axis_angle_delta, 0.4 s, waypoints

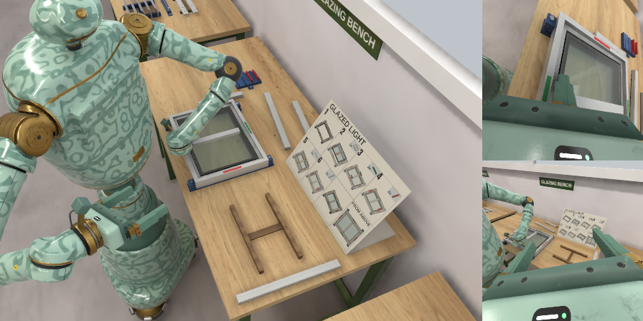R 407 -284 1311, 30 94 -18, 93 -24 29, 110. L 178 229 915, -32 66 -68, 66 67 34, 0. Base. Camera 795 -643 2017, -26 59 -76, 91 41 0

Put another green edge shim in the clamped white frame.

right position: 0.0 0.0 0.0
left position: 0.3 -0.2 0.0; gripper: 0.0
base: 0.0 0.0 0.0
